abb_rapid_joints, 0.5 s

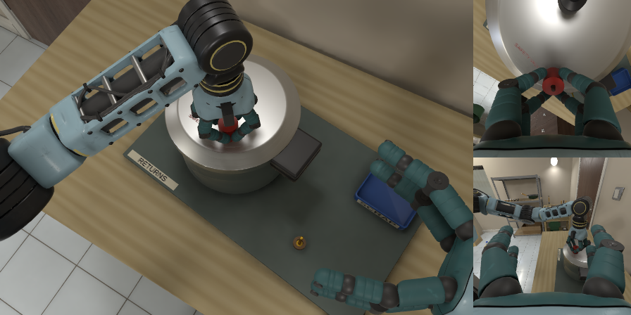R joints 34 19 -1 101 -74 89 -134, 475 -90 436, -1 100 -7, 100 1 -4, 112, tips 19 -66 131, 19 66 131, -19 66 131, -19 -66 131. L joints 65 12 -45 61 47 -107 164, 590 136 212, 0 0 -100, 67 -74 0, 16, tips 19 17 131, 19 -15 131, -19 -7 130, -19 10 130. Torso joints 794. Base. Camera 344 -61 807, 32 24 -92, 52 -86 -5
T_ROB_R: MoveAbsJ [33.5,18.9,-0.9,101.5,-74.1,88.6,-133.5], vmax, fine, tool0;
T_ROB_R: g_MoveTo 111.7;
T_ROB_R: Set_thumb [18.6,-65.9,131.2];
T_ROB_R: Set_index [18.6,65.7,131.2];
T_ROB_R: Set_middle [-18.6,65.7,131.2];
T_ROB_R: Set_ring [-18.6,-65.7,131.2];
T_ROB_L: MoveAbsJ [64.5,12.2,-45.1,60.8,47.5,-107.2,163.7], vmax, fine, tool0;
T_ROB_L: g_MoveTo 15.8;
T_ROB_L: Set_thumb [18.9,16.9,130.8];
T_ROB_L: Set_index [18.6,-15.0,130.8];
T_ROB_L: Set_middle [-18.6,-6.6,129.8];
T_ROB_L: Set_ring [-18.6,10.1,130.0];
Set_torso [793.5];
Set_base [0.0,0.0,0.0];

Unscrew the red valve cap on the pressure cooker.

T_ROB_R: MoveAbsJ [33.6,18.9,-1.0,101.4,-74.1,88.6,-133.5], vmax, fine, tool0;
T_ROB_L: MoveAbsJ [64.6,12.2,-45.1,60.6,47.4,-107.1,163.6], vmax, fine, tool0;
T_ROB_L: g_MoveTo 0.0;
T_ROB_L: Set_thumb [18.4,5.9,126.7];
T_ROB_L: Set_index [18.6,5.5,123.1];
T_ROB_L: Set_middle [-18.6,11.7,122.0];
T_ROB_L: Set_ring [-18.6,-9.9,122.5];
